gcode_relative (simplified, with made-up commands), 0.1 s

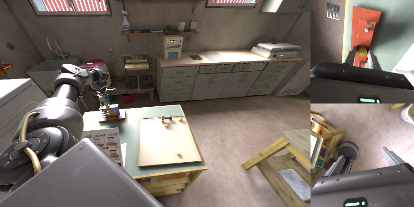R 449 -468 1202, 0 0 -100, 0 -100 0, 110. L 432 744 945, 0 0 -100, -74 -67 0, 35. Base. Head 35 41. Camera 119 48 1544, 61 43 -66, 57 -82 0

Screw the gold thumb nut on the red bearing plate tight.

G4 P0
